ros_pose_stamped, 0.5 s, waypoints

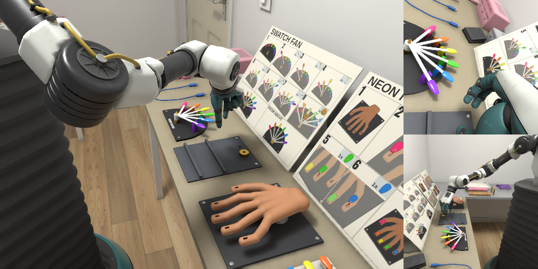R 406 -441 870, 3 0 -100, 93 36 3, 34, tips 15 23 124, 24 71 125, 6 72 125, -10 40 66, -22 39 59. Base. Camera -253 -819 1299, 70 47 -54, 56 -83 0
pose: {position: {x: 0.4064, y: -0.4406, z: 0.8701}, orientation: {x: 0.565, y: 0.825, z: 0.008, w: 0.012}}
gripper: {position: 0.0342}
thumb: {thumb_x: 0.0152, thumb_y: 0.0227, thumb_z: 0.1240}
index: {index_x: 0.0236, index_y: 0.0715, index_z: 0.1254}
middle: {middle_x: 0.0063, middle_y: 0.0722, middle_z: 0.1249}
ring: {ring_x: -0.0101, ring_y: 0.0401, ring_z: 0.0657}
little: {little_x: -0.0217, little_y: 0.0389, little_z: 0.0591}
base: {forward: 0.0000, left: 0.0000, turn_left: 0.000}

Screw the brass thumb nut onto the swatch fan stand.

pose: {position: {x: 0.3969, y: -0.5111, z: 0.8568}, orientation: {x: 0.410, y: 0.912, z: 0.004, w: 0.003}}
gripper: {position: 0.0350}
thumb: {thumb_x: 0.0153, thumb_y: 0.0217, thumb_z: 0.1240}
index: {index_x: 0.0236, index_y: 0.0720, index_z: 0.1254}
middle: {middle_x: 0.0063, middle_y: 0.0705, middle_z: 0.1253}
ring: {ring_x: -0.0101, ring_y: 0.0401, ring_z: 0.0667}
little: {little_x: -0.0215, little_y: 0.0389, little_z: 0.0591}
base: {forward: 0.0000, left: 0.0001, turn_left: 0.001}
